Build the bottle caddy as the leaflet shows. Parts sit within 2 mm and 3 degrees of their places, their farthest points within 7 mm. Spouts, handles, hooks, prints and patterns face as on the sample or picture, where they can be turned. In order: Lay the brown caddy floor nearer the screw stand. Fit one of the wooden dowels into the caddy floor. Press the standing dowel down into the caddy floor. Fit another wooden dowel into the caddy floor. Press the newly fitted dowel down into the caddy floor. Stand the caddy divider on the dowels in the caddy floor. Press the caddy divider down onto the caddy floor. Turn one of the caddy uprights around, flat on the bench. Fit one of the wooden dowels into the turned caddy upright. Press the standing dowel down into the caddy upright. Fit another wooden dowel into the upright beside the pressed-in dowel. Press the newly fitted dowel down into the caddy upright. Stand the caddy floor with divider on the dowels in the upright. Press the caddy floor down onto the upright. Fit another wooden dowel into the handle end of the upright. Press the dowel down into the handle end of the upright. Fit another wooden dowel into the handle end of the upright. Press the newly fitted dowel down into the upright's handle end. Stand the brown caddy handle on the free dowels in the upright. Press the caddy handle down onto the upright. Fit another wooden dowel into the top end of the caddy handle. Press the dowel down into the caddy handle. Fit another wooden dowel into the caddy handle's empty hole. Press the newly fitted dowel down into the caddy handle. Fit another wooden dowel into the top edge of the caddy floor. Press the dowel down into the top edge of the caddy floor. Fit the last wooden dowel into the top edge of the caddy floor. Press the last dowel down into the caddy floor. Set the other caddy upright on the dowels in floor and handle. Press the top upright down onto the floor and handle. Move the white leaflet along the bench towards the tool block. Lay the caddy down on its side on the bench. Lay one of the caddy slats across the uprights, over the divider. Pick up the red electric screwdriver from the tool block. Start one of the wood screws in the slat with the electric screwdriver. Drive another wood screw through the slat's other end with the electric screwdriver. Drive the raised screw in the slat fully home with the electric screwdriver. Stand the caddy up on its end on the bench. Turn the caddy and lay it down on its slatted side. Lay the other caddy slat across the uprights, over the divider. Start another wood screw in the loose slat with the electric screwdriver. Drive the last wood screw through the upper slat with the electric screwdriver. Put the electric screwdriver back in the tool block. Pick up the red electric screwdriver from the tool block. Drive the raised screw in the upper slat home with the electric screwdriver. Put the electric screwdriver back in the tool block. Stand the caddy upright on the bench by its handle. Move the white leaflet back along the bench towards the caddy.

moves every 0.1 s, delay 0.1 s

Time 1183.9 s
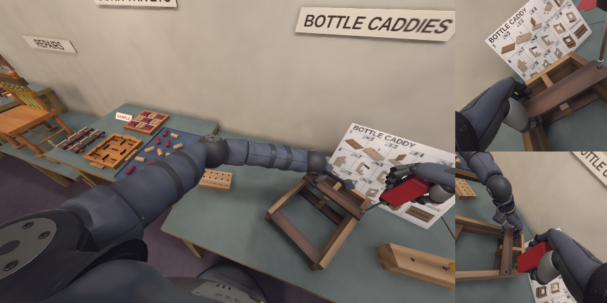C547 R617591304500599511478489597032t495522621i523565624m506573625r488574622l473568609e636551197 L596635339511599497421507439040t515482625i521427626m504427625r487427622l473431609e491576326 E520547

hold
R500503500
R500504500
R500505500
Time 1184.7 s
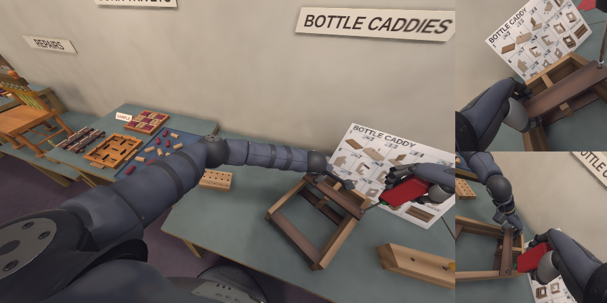C547 R617592304500599512478489597032t494522621i523565624m506573625r488574622l473568609e636551197 L596635339511599498421508439040t515482625i521427626m504427625r487427622l473431609e491576326 E520547

hold
hold
hold
hold
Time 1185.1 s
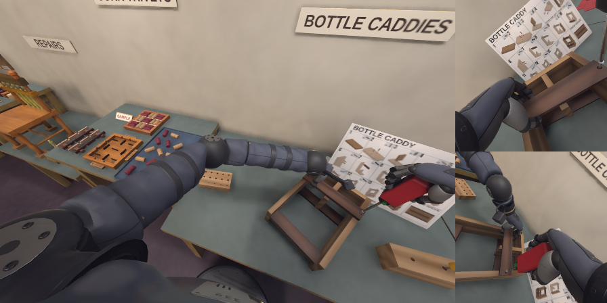C547 R617592304501599512478488597031t493523621i523565623m506573625r488574622l473568609e636551197 L596635339511599498421508439040t515482625i521427626m504427625r487427622l473431609e491576327 E520547

R501507500
hold
hold
hold
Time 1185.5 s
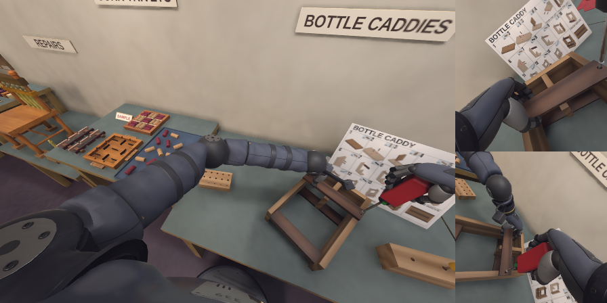C547 R617592304501599512478488597031t493523621i523564623m506573625r488574622l473568609e636551197 L596635339511599498421508439040t515482625i521427626m504427625r487427622l473431609e491576327 E520547

Rt517533492i498486496r501496499
hold
hold
hold
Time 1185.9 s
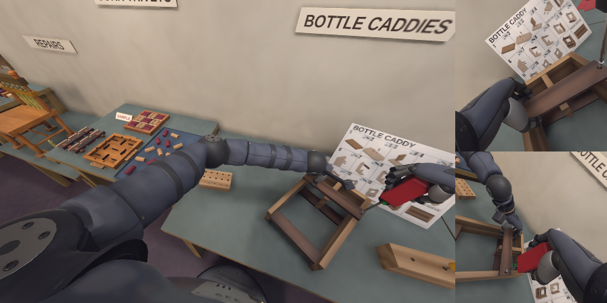C547 R617592304501599512478488597031t494522621i523565624m506573625r488574622l473568609e636551197 L596635339511599498421508439040t515482625i521427626m504427625r487427622l473431609e491576327 E520547

hold
hold
hold
hold
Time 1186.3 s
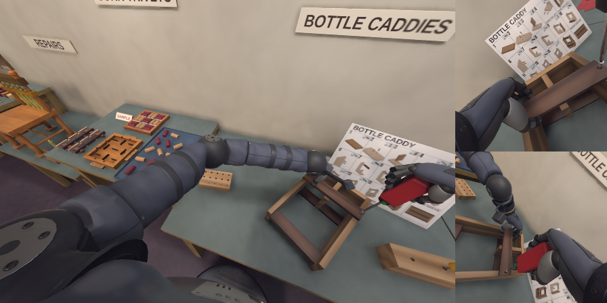C547 R617592304501599512478489597032t494522621i523565624m506573625r488574622l473568609e636551197 L596635339511599498421508439040t515482625i521427626m504427625r487427622l473431609e491576327 E520547

hold
hold
hold
hold
